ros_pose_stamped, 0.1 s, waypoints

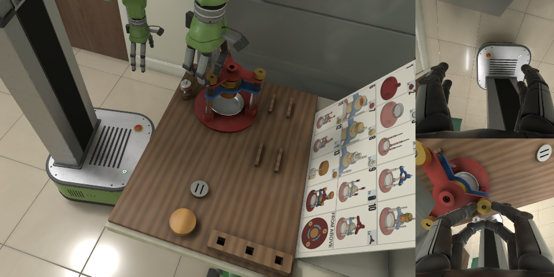R 493 -256 1031, 0 0 -100, -47 -88 0, 21, tips 18 -19 146, 18 18 146, -18 5 141, -18 -5 141. L 208 161 696, 0 0 -100, 0 -100 0, 126, tips 18 74 147, 18 -74 147, -18 -74 147, -18 74 147. Base. Camera 536 -793 1526, -2 58 -81, 99 12 6
right_pose: {position: {x: 0.4933, y: -0.2563, z: 1.0305}, orientation: {x: 0.970, y: -0.245, z: -0.001, w: 0.000}}
right_gripper: {position: 0.0209}
right_thumb: {thumb_x: 0.0183, thumb_y: -0.0192, thumb_z: 0.1460}
right_index: {index_x: 0.0184, index_y: 0.0177, index_z: 0.1462}
right_middle: {middle_x: -0.0184, middle_y: 0.0052, middle_z: 0.1409}
right_ring: {ring_x: -0.0184, ring_y: -0.0049, ring_z: 0.1411}
left_pose: {position: {x: 0.2084, y: 0.1608, z: 0.6958}, orientation: {x: 1.000, y: 0.000, z: -0.001, w: 0.000}}
left_gripper: {position: 0.1261}
left_thumb: {thumb_x: 0.0184, thumb_y: 0.0740, thumb_z: 0.1466}
left_index: {index_x: 0.0184, index_y: -0.0741, index_z: 0.1465}
left_middle: {middle_x: -0.0184, middle_y: -0.0740, middle_z: 0.1466}
left_ring: {ring_x: -0.0184, ring_y: 0.0741, ring_z: 0.1465}
base: {forward: 0.0000, left: 0.0000, turn_left: 0.000}

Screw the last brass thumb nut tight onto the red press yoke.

right_pose: {position: {x: 0.5039, y: -0.2474, z: 1.0308}, orientation: {x: 0.806, y: -0.592, z: -0.001, w: 0.001}}
right_gripper: {position: 0.0067}
right_thumb: {thumb_x: 0.0184, thumb_y: 0.0107, thumb_z: 0.1310}
right_index: {index_x: 0.0184, index_y: -0.0221, index_z: 0.1224}
right_middle: {middle_x: -0.0184, middle_y: -0.0196, middle_z: 0.1255}
right_ring: {ring_x: -0.0184, ring_y: 0.0184, ring_z: 0.1260}
left_pose: {position: {x: 0.2083, y: 0.1606, z: 0.6960}, orientation: {x: 1.000, y: 0.000, z: 0.000, w: 0.000}}
base: {forward: 0.0000, left: 0.0001, turn_left: 0.000}
